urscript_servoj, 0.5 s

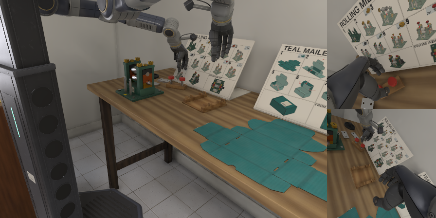R joints 106 100 -90 115 109 -50 -16, 375 -375 247, 0 0 -100, 94 35 0, 44, tips 15 17 124, 22 76 126, 4 76 126, -13 76 121, -27 78 109. L joints -11 82 -99 50 52 -69 83, 612 -93 115, 0 0 -100, -99 -17 0, 41, tips 15 -19 124, 24 -75 125, 7 -75 125, -10 -40 66, -22 -39 59. Torso joints 588. Base. Camera -405 -717 411, 74 54 -41, 59 -81 0
servoj([1.8562, 1.7454, -1.5693, 2.0047, 1.8939, -0.8678, -0.2805]) # right
rq_move(139) # right
set_thumb([0.015, 0.017, 0.124]) # right
set_index([0.022, 0.076, 0.126]) # right
set_middle([0.004, 0.076, 0.126]) # right
set_ring([-0.013, 0.076, 0.121]) # right
set_little([-0.027, 0.078, 0.109]) # right
servoj([-0.1916, 1.4258, -1.7311, 0.8773, 0.9047, -1.2067, 1.4435]) # left
rq_move(147) # left
set_thumb([0.015, -0.019, 0.124]) # left
set_index([0.024, -0.075, 0.125]) # left
set_middle([0.007, -0.075, 0.125]) # left
set_ring([-0.010, -0.040, 0.066]) # left
set_little([-0.022, -0.039, 0.059]) # left
set_torso([0.588])
set_base([0.000, 0.000, 0.0000])

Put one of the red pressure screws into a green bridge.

servoj([1.8563, 1.7452, -1.5688, 2.0049, 1.8952, -0.8686, -0.2808]) # right
set_index([0.021, 0.077, 0.126]) # right
servoj([-0.2765, 1.3783, -1.7362, 0.7424, 0.8870, -1.2056, 1.5062]) # left
set_little([-0.021, -0.039, 0.059]) # left
set_base([0.000, 0.000, 0.0001])
